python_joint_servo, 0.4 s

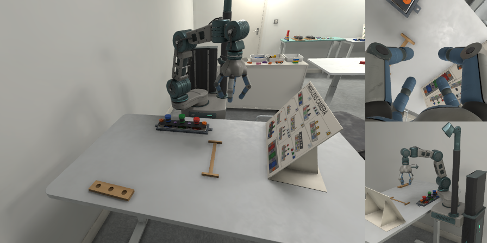R joints 33 -90 9 79 1 92 -28, 394 210 247, 0 -1 -100, 11 99 -1, 66, tips 0 -42 157, 42 0 157, 0 42 158, -42 0 157. Torso joints 578. Base. Camera 1165 189 568, -82 -23 -52, -23 97 -7
arm.servo_j([0.578, -1.577, 0.155, 1.383, 0.020, 1.611, -0.487])
arm.gripper.move(0.066)
arm.move_thumb(0.000, -0.042, 0.157)
arm.move_index(0.042, 0.000, 0.157)
arm.move_middle(0.000, 0.042, 0.158)
arm.move_ring(-0.042, 0.000, 0.157)
torso.move(0.578)
base.move(0.000, 0.000, 0.000)

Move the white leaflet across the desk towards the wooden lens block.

arm.servo_j([-0.040, -0.943, 0.024, 1.460, 0.007, 1.658, -0.663])
arm.gripper.move(0.065)
arm.move_middle(0.000, 0.041, 0.157)
arm.move_ring(-0.043, 0.000, 0.157)
